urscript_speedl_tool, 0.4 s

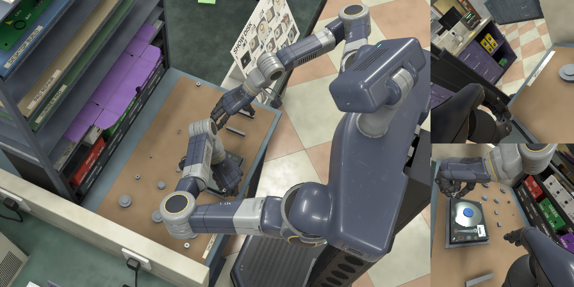R 99 1374 844, 0 100 0, -91 0 -42, 96, tips 15 -18 120, 21 110 122, 4 112 122, -12 113 119, -27 106 101. L 66 1427 619, 0 100 0, -70 0 72, 5, tips 15 -35 124, 24 -54 125, 6 -58 125, -10 -43 56, -22 -42 51. Base. Camera 2359, 2 88 48, 100 -3 0

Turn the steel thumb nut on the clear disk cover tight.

speedl(in_tool([0.000, 0.000, 0.000, 0.00, 0.00, 0.00]), a=5) # right
rq_move(0) # right
set_thumb([0.000, 0.000, 0.000]) # right
set_index([0.000, 0.000, 0.000]) # right
set_middle([0.000, 0.000, 0.000]) # right
set_ring([0.000, 0.000, 0.000]) # right
set_little([0.000, 0.000, 0.000]) # right
speedl(in_tool([-0.005, 0.001, 0.000, 0.01, 0.00, -0.16]), a=5) # left
rq_move(237) # left
set_thumb([0.007, 0.024, 0.007]) # left
set_index([-0.001, -0.011, 0.002]) # left
set_middle([-0.002, -0.016, 0.005]) # left
set_ring([0.000, 0.000, 0.000]) # left
set_little([0.000, 0.000, 0.000]) # left
set_base([0.000, 0.000, 0.000])
